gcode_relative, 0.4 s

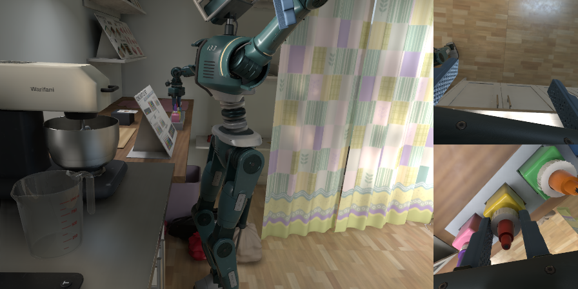R 102 -596 964, 0 -1 -100, -75 -66 1, 32. L 143 608 1383, -29 13 -95, 42 91 0, 110. Base. Camera 533 1240 1321, -34 -89 -30, -94 34 5

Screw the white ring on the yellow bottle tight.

T1 G91 G1 X0.2 Y-0.4 Z-0.5 A0.3 B0.2 C-45.5 S22.4
